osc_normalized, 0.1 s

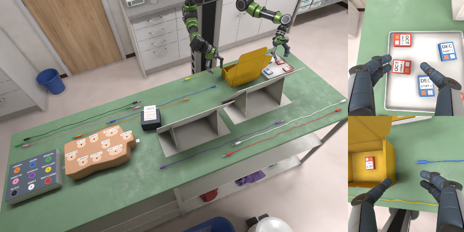R 460 -202 114, 37 17 -91, 6 -98 -16, 60, tips 0 -39 146, 12 38 146, -12 38 147. L 513 301 69, 53 5 -85, -6 -99 -10, 61, tips 0 40 146, 12 -38 146, -12 -38 147. Base. Camera 1401 -783 1078, -57 14 -81, 36 93 -9

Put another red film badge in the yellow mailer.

[0.000, 0.000, 0.000, 0.000, 0.000, 0.000, 0.05, 0.000, 0.000, 0.000, 0.000, 0.000, 0.000, 0.000, 0.000, 0.000, 0.000, 0.001, -0.002, 0.000, 0.000, 0.000, 0.03, 0.000, 0.000, 0.000, 0.000, 0.000, 0.000, 0.000, 0.000, 0.000, 0.000, 0.000, 0.000]
